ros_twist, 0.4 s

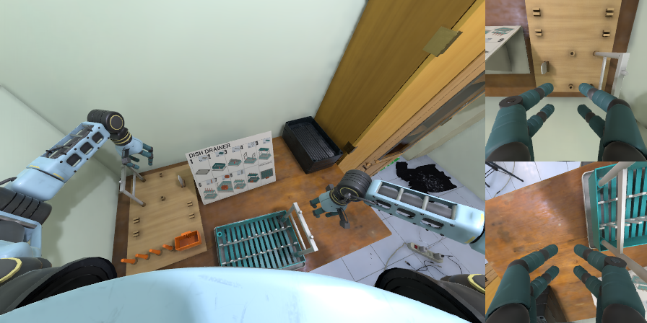R 334 -299 209, 0 0 -100, -9 100 0, 22, tips 19 -19 131, 19 19 131, -19 19 131, -19 -19 131. L 499 434 273, 0 0 -100, -35 94 0, 35, tips 19 26 131, 19 -26 131, -19 -26 131, -19 26 131. Base. Camera 125 3 835, 57 2 -82, 3 -100 0

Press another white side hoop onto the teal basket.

right_twist: {linear: {x: -0.001, y: 0.001, z: 0.000}, angular: {x: 0.00, y: 0.00, z: 0.00}}
right_gripper: {position: 0.022}
right_thumb: {thumb_x: 0.000, thumb_y: 0.000, thumb_z: 0.000}
right_index: {index_x: 0.000, index_y: 0.000, index_z: 0.000}
right_middle: {middle_x: 0.000, middle_y: 0.000, middle_z: 0.000}
right_ring: {ring_x: 0.000, ring_y: 0.000, ring_z: 0.000}
left_twist: {linear: {x: -0.045, y: 0.193, z: -0.034}, angular: {x: 0.00, y: 0.00, z: 0.00}}
left_gripper: {position: 0.035}
left_thumb: {thumb_x: 0.000, thumb_y: 0.000, thumb_z: 0.000}
left_index: {index_x: 0.000, index_y: 0.000, index_z: 0.000}
left_middle: {middle_x: 0.000, middle_y: 0.000, middle_z: 0.000}
left_ring: {ring_x: 0.000, ring_y: 0.000, ring_z: 0.000}
cmd_vel: {linear: {x: 0.000, y: 0.000}, angular: {z: 0.000}}
